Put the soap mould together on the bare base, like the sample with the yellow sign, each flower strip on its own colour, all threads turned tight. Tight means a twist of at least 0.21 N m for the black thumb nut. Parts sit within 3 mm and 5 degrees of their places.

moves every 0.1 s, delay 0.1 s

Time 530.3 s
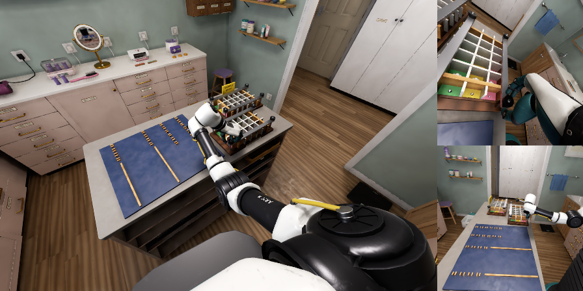C548 R512644386503600501597497525034t515522624i524571625m506571625r490541564l478540559e510612304 E474548

Rl500500501
Rr500499501
hold
Rr500499501
hold
R500498499500491500500r500500501
R500498499500474500500
R500499498500459500500
R500498498500452500500
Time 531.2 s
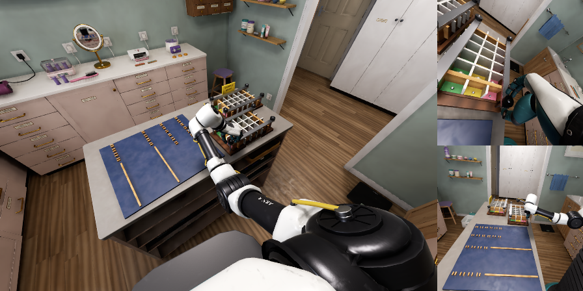C548 R513644386502600501590497544034t515522624i524571625m506571625r490540566l478540559e513618299 E474548

R500498498500451500500
R500498499501451499500
R499498499501461499500t500511500i500490500m500489500
R500498499501478500500i500489500
Rt500503500i500498500m500499500
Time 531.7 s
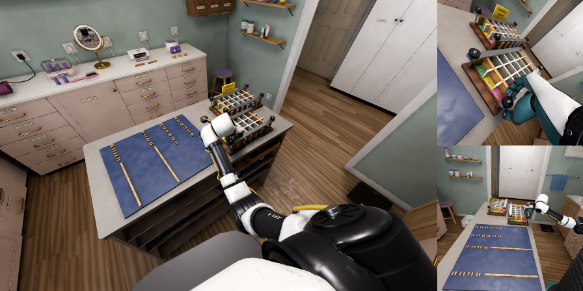C548 R512644387502600503538497592025t515526624i524566625m506566626r490540566l478540559e524626291 E474548

R499499499500499500500t501507498i499501499m500499498r500500499l501500499
Rt501518494i498496498m500494496r500500497l501500498
R499498499500500500500t502526490i498489496m500488495l501500497
R500498499500502500500r500500497
R500498500500506500500t502525491i499488497m499486495r500500497l500500498
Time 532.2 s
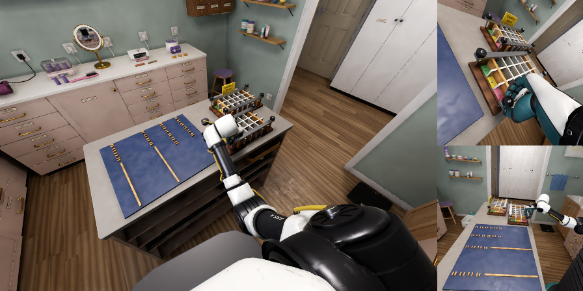C548 R512644386502600503535497594020t516530624i523564624m506566625r490540564l479540557e524626291 E474548

R500497500500509500500r500500497l500500498
R500497500500511500500r500500497l500500498
R500498499500511500500r500500497l500501498
R500498499500511500500
R500498499501511500500t504526491i498491497r500501497l500501498
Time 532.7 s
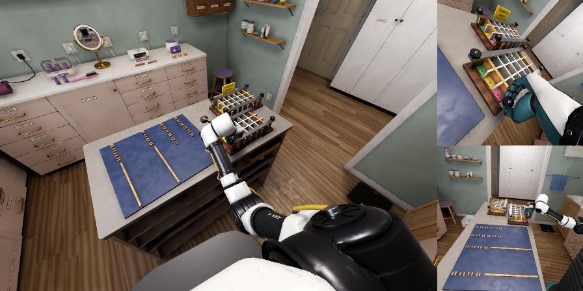C548 R512644387502600502549497587020t513529624i524562625m505565625r490540559l479540554e521624292 E474548

R500498498501511500500
R500498498500511500500t507526490l500501498
R501498498500511500500m500486494r499501499
R501498498500511499500
R501498498500512499500
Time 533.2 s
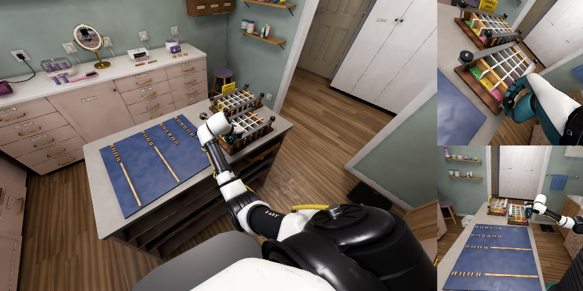C548 R512644387502600503562497578020t510529623i523562624m506566625r490541556l478542551e518623293 E474548

R501498498499512500500t510526491m499485494r500502499
R501498498500512500500
R501498498500509500500
R501498498500506500500t512526491
hold
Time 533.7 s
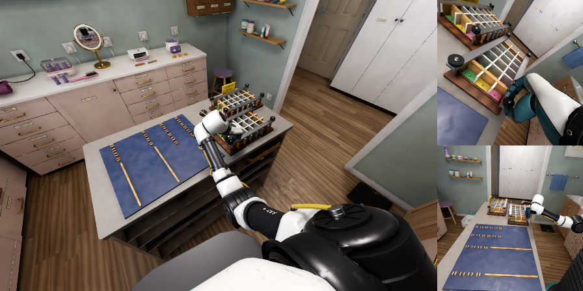C548 R512644387502600503574496567020t510529623i523561624m507566625r490543556l478542551e515621295 E474548

hold
R501498497500504500500
R501498497500508500500
R501498497500510500500t511527490m499484493
R502498496500510499500
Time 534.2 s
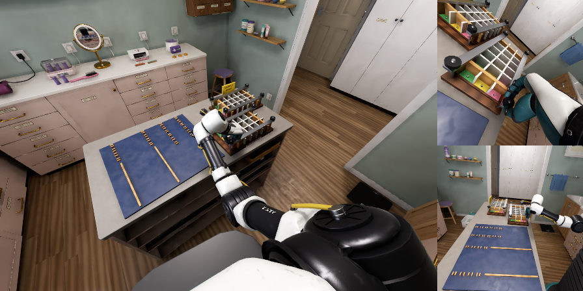C548 R512644387502600503578497563020t512529624i523562624m507566625r490543556l478542551e515620296 E474548

R502498496500507499500
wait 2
R501498497t509520493i499493497m498488495
Rt503507498i499498499m499496498
Rt500499500i500501500m500501500
Rt500497500i500503500m501503500
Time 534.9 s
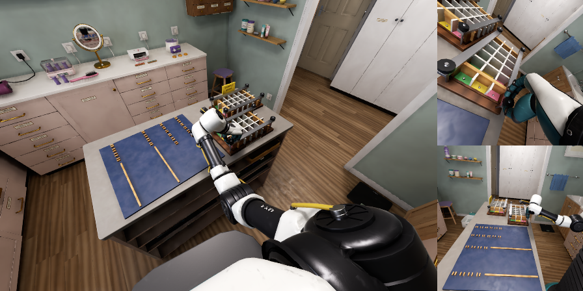C548 R513644386503600502582496557021t513528624i524562624m506567625r490543556l478542551e514619297 E474548

R500498498499501500500t500495500i500505500m501505500
R500499498t501494500i499507500m500505500r500498504l501498502
Ri499507501m499502500l501497503
Rt502498501i500504501r500498507l500498506
R499498499r500500504
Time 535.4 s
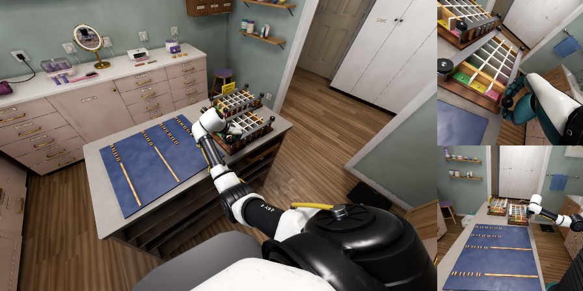C548 R513644386503600502582497556036t514521624i523572625m507572625r490541559l479539554e514619298 E474548

Rt501501500i500499500r500500502l500500503
Rr500500502l501500502
R499493498t500499500i500501500m500501500
R499482498r500500502l500500502
R499470499t500488500i500512500m500512500r500500502l500500501
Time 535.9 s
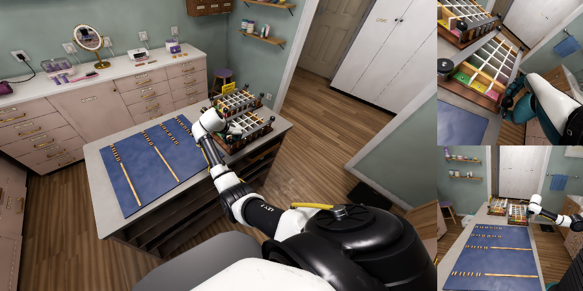C548 R512643386503600501582497556036t515522624i524572626m506572625r490541564l479539558e513619298 E474548

R499460499t500483500i500517500m500517500
R500454498r500499501
R500449498
R500457498
R499475499500500500500
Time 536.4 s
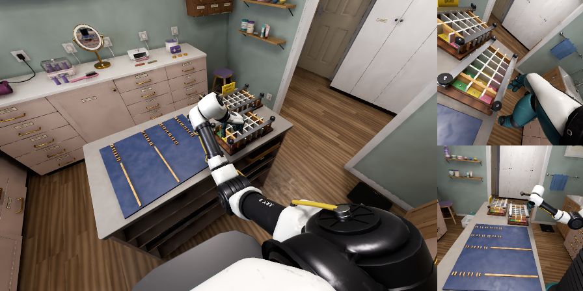C548 R512623386503600502582497556069t514505624i524589626m506589625r490540566l479539559e510613304 E474548

hold
hold
hold
hold
hold
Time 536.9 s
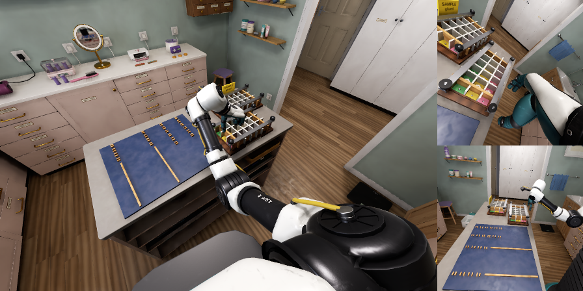C548 R512620386503600502582497556070t514504624i524589626m506589625r490540566l479539559e510612305 E474548

hold
hold
hold
hold
hold
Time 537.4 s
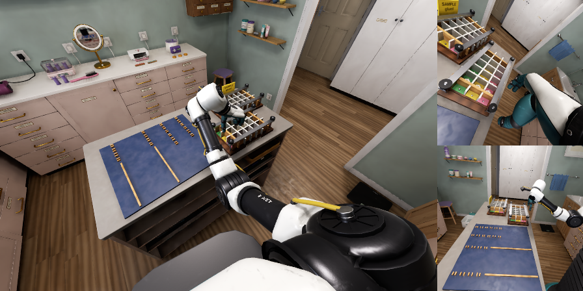C548 R512620386503600502582497556070t514504624i524589626m506589625r490540566l479539559e510612305 E474548

done
